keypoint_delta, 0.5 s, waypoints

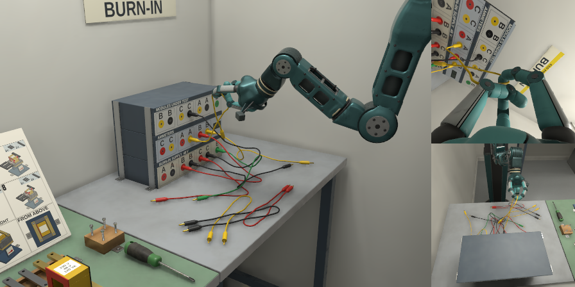R 3 286 1209, -81 18 56, -15 -98 10, 11, tips 0 29 106, 5 3 146, -5 3 147. Base. Camera 1441, 0 34 94, 100 1 0

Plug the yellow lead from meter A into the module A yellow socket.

R477477483498500501498474501t500500501i482489484m519489484 B501500500
